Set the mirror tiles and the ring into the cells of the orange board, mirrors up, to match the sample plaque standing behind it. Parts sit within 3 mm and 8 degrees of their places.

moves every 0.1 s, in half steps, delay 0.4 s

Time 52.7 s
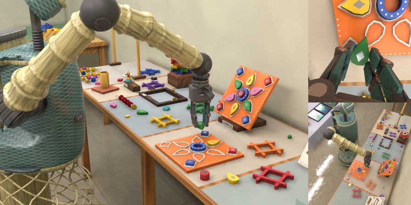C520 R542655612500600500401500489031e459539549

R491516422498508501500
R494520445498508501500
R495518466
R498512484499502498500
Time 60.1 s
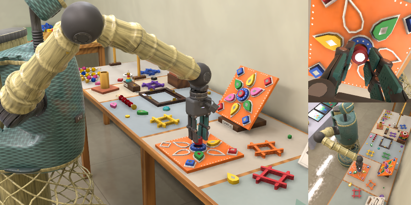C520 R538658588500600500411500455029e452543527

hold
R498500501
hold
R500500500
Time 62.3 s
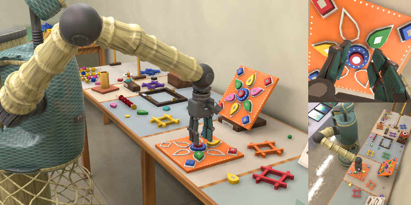C520 R540656581500600500410500456044e451545525

R546502395499506498500
R541510402497506500500
R538518414497504500500
R528526434499504498500
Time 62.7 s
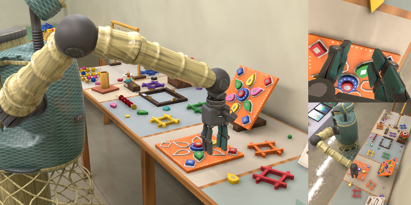C520 R550655558500600501408500460044e449551516

R519530458499504498500
R508524481
R505510496
hold
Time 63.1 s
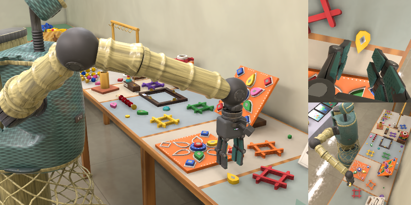C520 R559658537499600500407500464044e450558510

hold
hold
hold
hold
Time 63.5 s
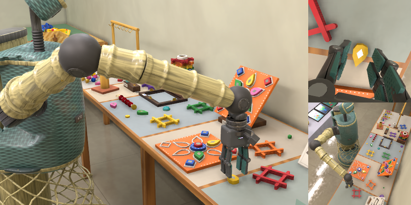C520 R561662533500600500406500465044e452562509

R498498504
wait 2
R500500500
hold
R500502500
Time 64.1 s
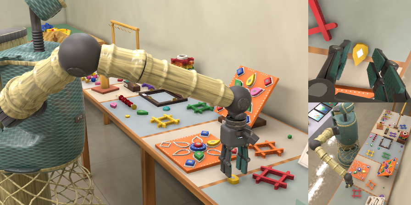C520 R561662534500600500406500465044e452562509

R500514497
R499528496
R499532496
R500524500
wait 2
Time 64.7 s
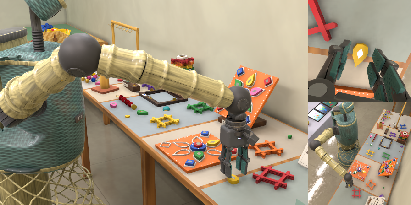C520 R561663534500600500406500465044e452562509

R500498500
hold
R500500500
hold
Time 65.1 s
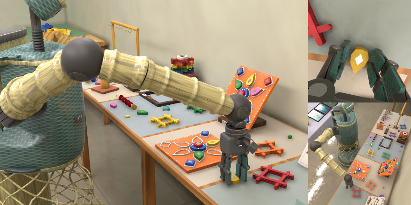C520 R561669533500600500406500465044e453565508

R498500501500500500481
hold
hold
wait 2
R500498500500500500493
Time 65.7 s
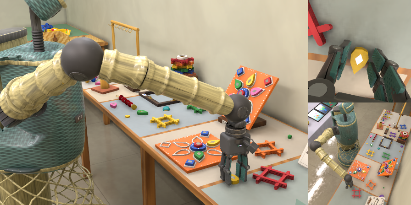C520 R561669533500600500406500465044e453564508

R500488500
R501470502
R494454509500486500500
R482446523500464500500
R465454544500446500500
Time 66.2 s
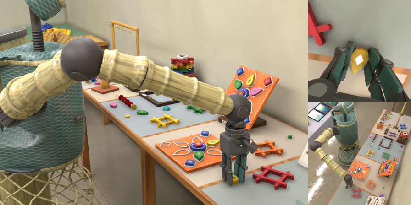C520 R561668533500600500406500465031e453564508

R451468564500432500500
R444482575501426502500
R439490578501426502500
R439496578501426502500
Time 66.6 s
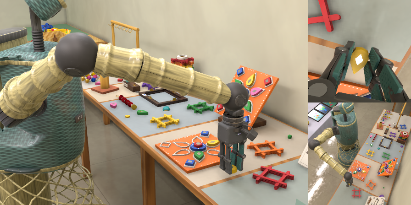C520 R558659536500600500414500448031e450561507

R437500580501426502500
R438502581501426502500
R438504581501426502500
R442508576501430502500
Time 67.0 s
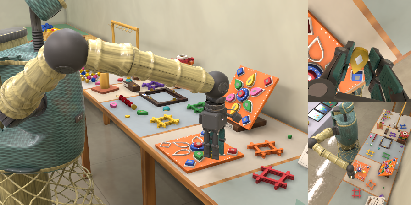C520 R545655553501600500454500411031e444558504

R446516568501436502500
R460520553501448502500
R474520535501462502500
R486516518500478500500
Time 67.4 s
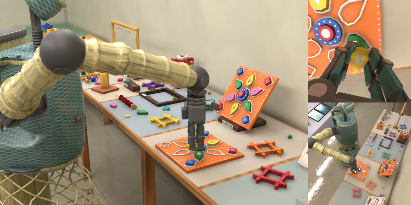C520 R532656570500600500509500400031e442558503

R495508506500490500500
R500502503
hold
hold
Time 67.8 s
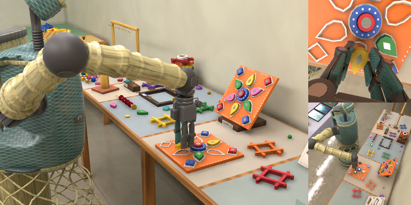C520 R524660580500600500544500410031e444560502

R500514500
R501526502
R501526502
R498518501
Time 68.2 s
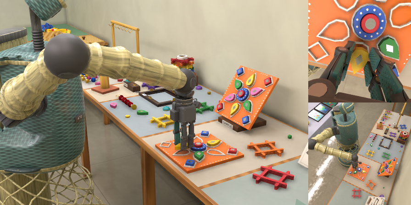C520 R524660581500600500546500411031e444561502

R498510501
hold
hold
hold
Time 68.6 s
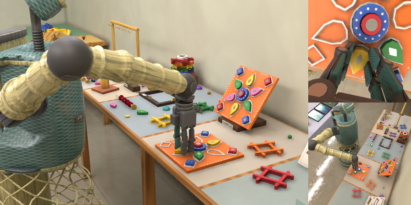C520 R524665581500600500546500411031e446562503

hold
hold
R500502500
hold
hold
R502502499500500500510
R502502499500500500509
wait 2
R498488501
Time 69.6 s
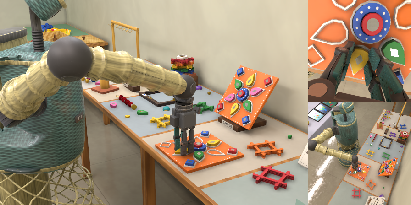C520 R524666581500600500546500411031e446563502

R498470501
R500450500
R501436502
R501436502
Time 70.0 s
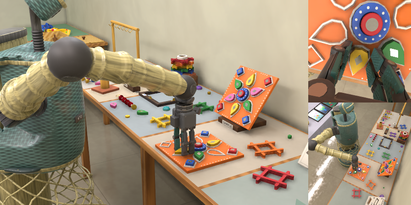C520 R524666581500600500546500411040e446563502

R500452500
R500470500
hold
hold
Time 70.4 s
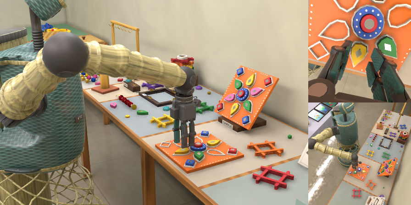C520 R524656581500600500546500411040e443559502

hold
B498500497
B492500490
B482500479
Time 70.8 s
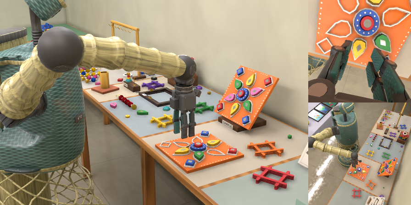C520 R524649581500600500546500411040e441556503

B473501468
R494496499 B465501458
B457502451
B450503442
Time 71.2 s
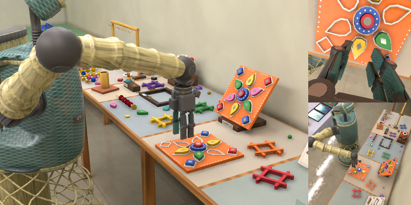C520 R522650579500600500545500411040e438556502

B444503436
R498498501 B439504431
R498498501 B436504426
B433505424
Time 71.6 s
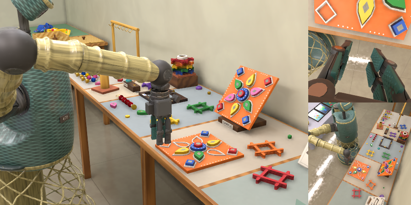C520 R499650567500600500533500406040e405557501

B432505423
B433505424
B435505426
B438504430
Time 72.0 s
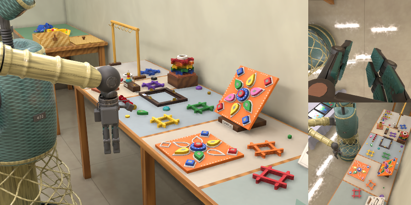C520 R455649553500600500513500401040e350557509

B443504435
B448503440
R503502500 B454503449
B462502457
